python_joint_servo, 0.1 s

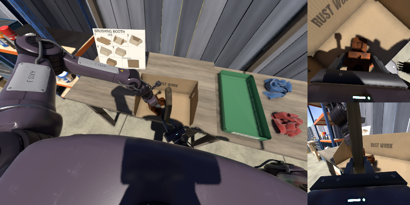R joints 21 44 -107 107 64 6 -149, 348 -17 101, 79 61 0, 61 -79 0, 29. L joints 91 37 -123 106 -34 -13 100, 476 67 70, 26 -33 -91, -79 -62 0, 84. Torso joints 825. Base. Camera 122 12 679, 49 10 -87, 19 -98 0
right.servo_j([0.361, 0.775, -1.868, 1.862, 1.114, 0.113, -2.594])
right.gripper.move(0.029)
left.servo_j([1.592, 0.644, -2.152, 1.856, -0.586, -0.235, 1.752])
left.gripper.move(0.084)
torso.move(0.825)
base.move(0.000, 0.000, 0.000)

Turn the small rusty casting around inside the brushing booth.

right.servo_j([0.360, 0.775, -1.869, 1.862, 1.116, 0.115, -2.594])
right.gripper.move(0.000)
left.servo_j([1.589, 0.642, -2.152, 1.853, -0.585, -0.235, 1.751])
left.gripper.move(0.044)
